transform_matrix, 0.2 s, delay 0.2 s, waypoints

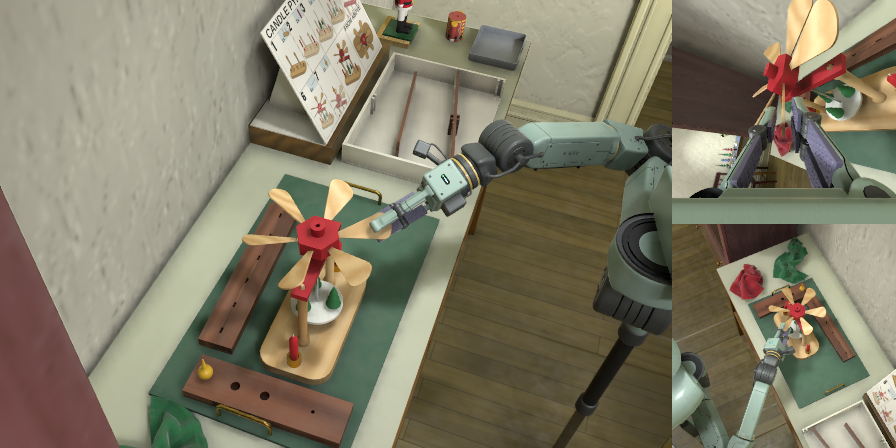R 630 -84 1033, 80 51 -32, -2 -51 -86, 19. Base. Camera 661 703 1910, 4 -66 -75, -100 -8 3
matrix: 0.602 -0.019 0.798 0.630 -0.691 -0.514 0.509 -0.084 0.400 -0.858 -0.322 1.033; gripper: 0.019
base: 0.000 0.000 0.000

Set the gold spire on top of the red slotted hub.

matrix: 0.608 -0.009 0.794 0.626 -0.685 -0.513 0.518 -0.092 0.402 -0.859 -0.318 1.038
